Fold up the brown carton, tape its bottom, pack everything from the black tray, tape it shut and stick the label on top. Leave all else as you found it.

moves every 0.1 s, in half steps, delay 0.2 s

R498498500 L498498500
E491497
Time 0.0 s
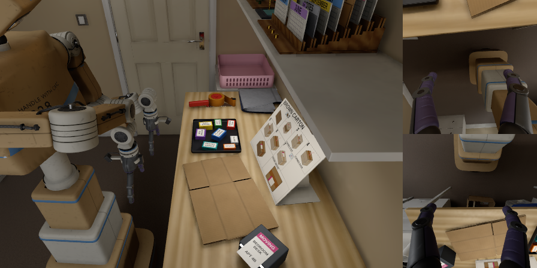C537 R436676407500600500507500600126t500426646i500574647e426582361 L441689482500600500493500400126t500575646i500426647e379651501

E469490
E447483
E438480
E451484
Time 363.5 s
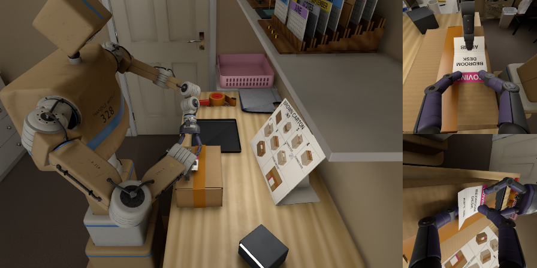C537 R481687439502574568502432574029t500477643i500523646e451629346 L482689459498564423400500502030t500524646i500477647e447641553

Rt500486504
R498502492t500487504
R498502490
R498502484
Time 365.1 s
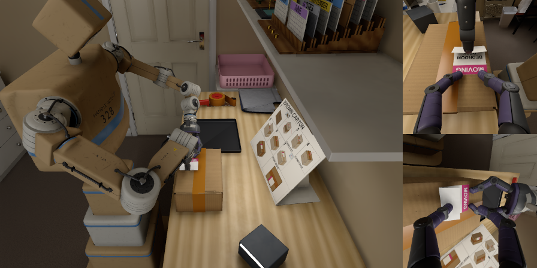C537 R482681449502576565502435576050t500456647i500523646e457625355 L482690460498564424400500502029t500523645i500478646e447640554

R496524524t500528496 Li500499501
R494522518t500527496
R494514512t500525496 Lt500498500i500505499
R494510502t500523497 Lt500495499i500510498
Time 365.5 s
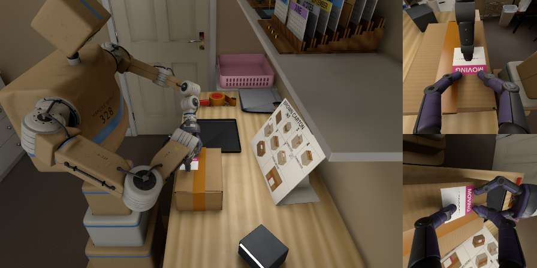C537 R482685449502578563502437577037t500470645i500523646e457626356 L482690461498565424400500502029t500523645i500477646e447640554

R494504494t500520497 Lt500494499
R494500486
R494498478t500511497 Lt500497500i500501500
R494500472t500505498 Lt500504502i500491502
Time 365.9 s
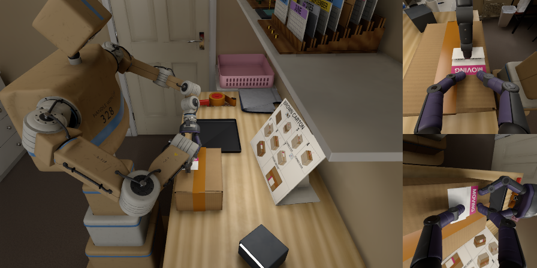C537 R482686446502576565502435576020t500486645i500523646e455628352 L481690460497565424400499503018t500520644i500486644e447640554

R493500468t500500499 L498500492500500498500
R495498468t500494501 Lt500506503
R495498470t500487504 Lt500505502
R498498482t500488503 Lt500505502i500497501
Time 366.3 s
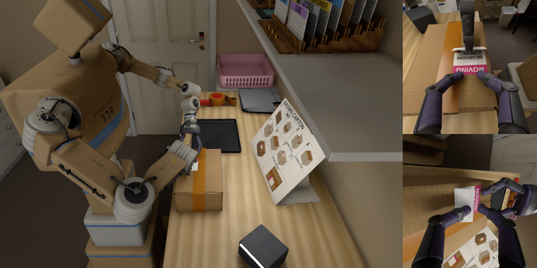C537 R481686440502574567502433574016t500490643i500523646e452628347 L482690459498564423400500503026t500521645i500479646e447640553

R498498490t500491502 Lt500506502
Rt500494501 Li500499501
hold
Lt500506502
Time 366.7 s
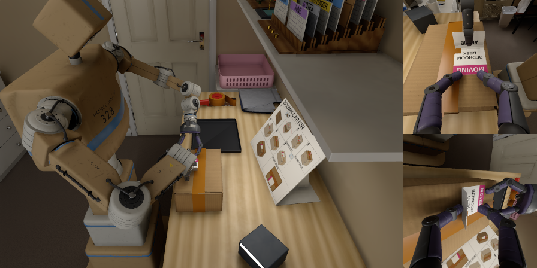C537 R481686438502574567502433574029t500478646i500523646e451628345 L482690459498564423400500503028t500522646i500478646e447640553

hold
Lt500507501
R498498498 Li500498500
R498498496
R498498492
R498498490t500498501
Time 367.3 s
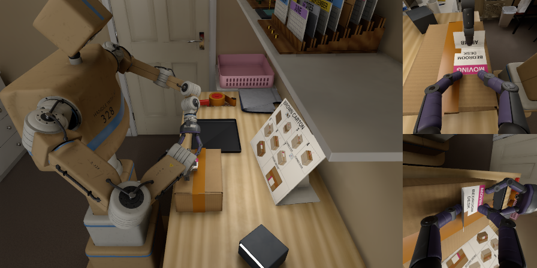C537 R481686437502574567502433574029t500477646i500523646e451628344 L482690459498564423400500503030t500524646i500478646e447640553

R498496488 Li500498501
R496496486
R496498486
R498498488 Lt500505502
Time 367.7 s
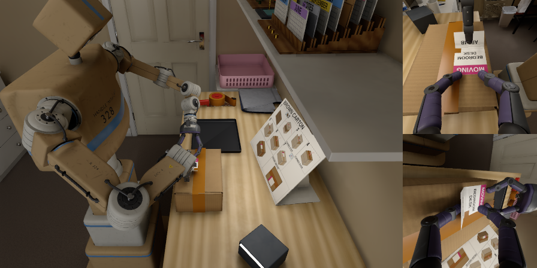C537 R481686435502574567502433574030t500476646i500523646e450627343 L482690459498564423400500503030t500524646i500477646e447640553

R498496488
R498496486
R498496486
R498496488t500500499
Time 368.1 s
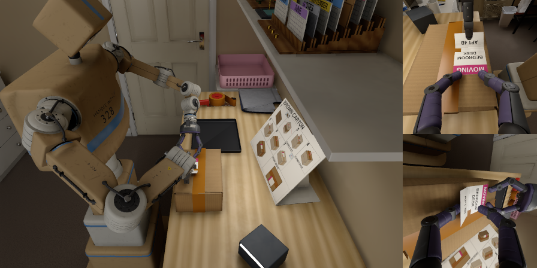C537 R481686433502574567502433574031t500476646i500523646e449627341 L482690459498564423400500503031t500524646i500477647e447640553

R498496490
R498498492t500501500 Lt500504501
R498498494
hold
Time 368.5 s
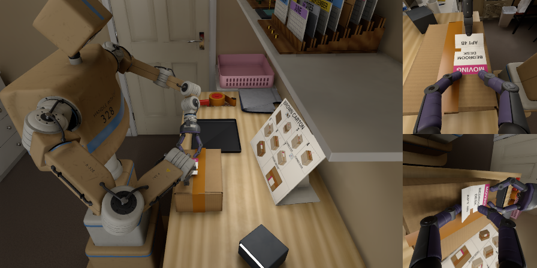C537 R481685431502574567502433574031t500476646i500523646e448626339 L482690459498564423400500503031t500524646i500477647e447640553

hold
hold
R498490498
R498482500
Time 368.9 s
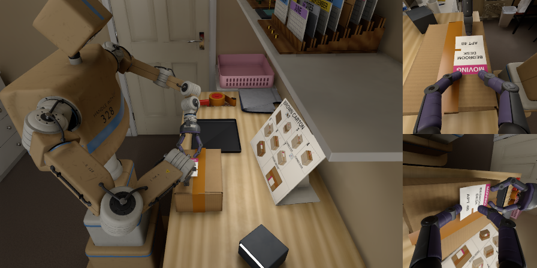C537 R481685430502574567502433574030t500476646i500523646e448626339 L482690459498564423400500503031t500524646i500477647e447640553

R498474510
R498472524 Lt500503501i500499500
R499480538500498500500
R499496544
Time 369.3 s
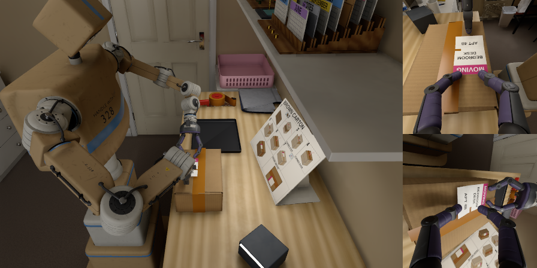C537 R481682432502574567502433574030t500476646i500523646e449625340 L482690459498564423400500503031t500524646i500477647e447640553

R499510540
R498518528
R498516518
R498512510
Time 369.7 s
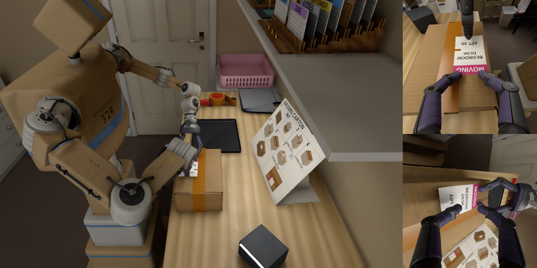C537 R481682440501574567501433574030t500476646i500523646e453627347 L482690459498564423400500503031t500524646i500477647e447640553

Li500500501
hold
hold
hold
